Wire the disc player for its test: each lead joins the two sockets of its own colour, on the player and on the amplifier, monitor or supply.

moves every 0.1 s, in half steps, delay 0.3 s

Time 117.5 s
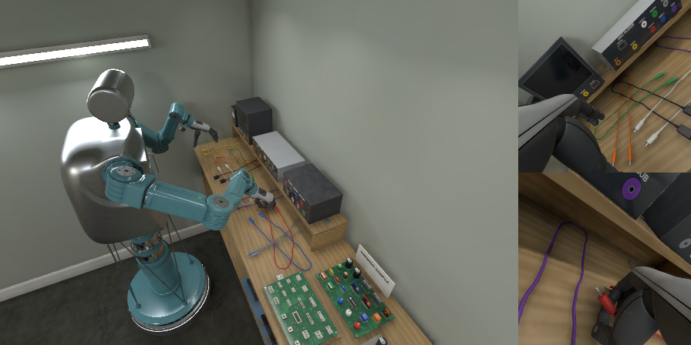C539 R497733470500600503599501484000t519540604i520551605m506543567e456666404 L419691553500600500408500460096t515512623i521394624m504394625e352695564

R499464497501510504500t501514491m500501498
R497448489506524508500t502515491i503486491
R495436477511536512500t502517490i503485490m500501499
R498428455514544515500t502518488i503484488m500501499
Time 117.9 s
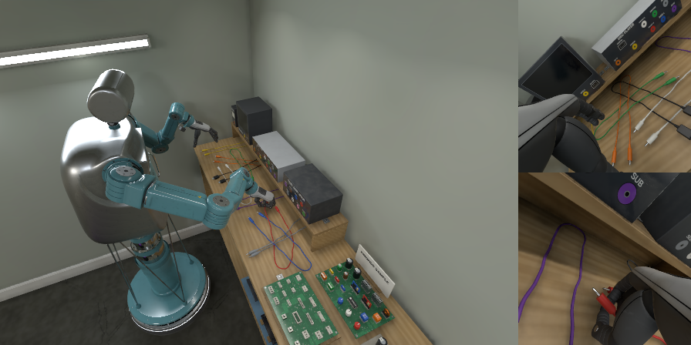C539 R496731470499600503598501482000t519540605i520550606m507543564e456665404 L419691553500600500408500460096t515512623i521394624m504394625e352696564

R502436450512540514500t503520486i504483487
R504466470506522508500
hold
hold
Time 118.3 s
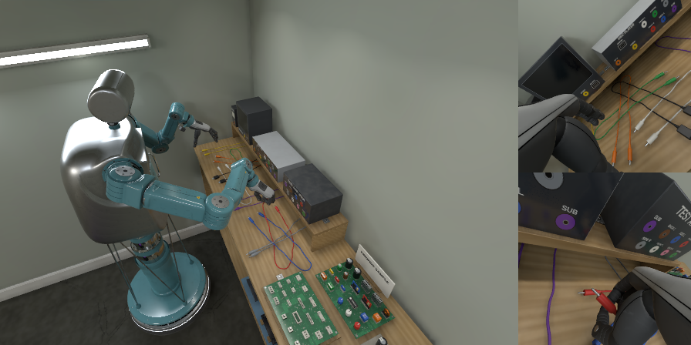C539 R496717464492599512590512458000t518541606i520550607m507545563e458660399 L419691553500600500408500460096t515512623i521394624m504394625e352696564

R500500500500500500500t502517488i504485489m500501498
Rt501513491i502489492m500501497
Rt501508494i502493495
Rt500503497i501498498m500501498
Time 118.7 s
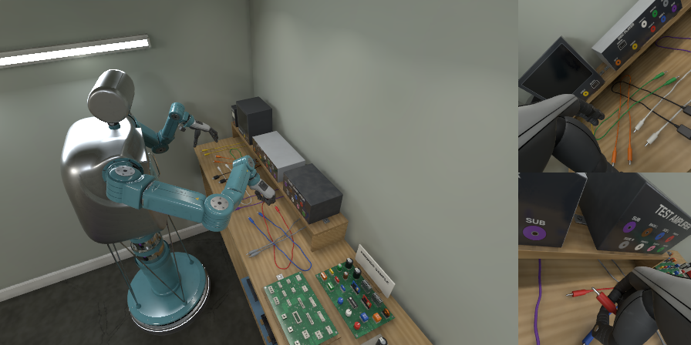C539 R496715462491599514587515453000t518541606i519550607m507545562e458659397 L419691553500600500408500460096t515512623i521394624m504394625e352696564

Rt499499499i500501500m500501500
Ri500501500m500499503
Ri500501500m500498505
Rm500498506
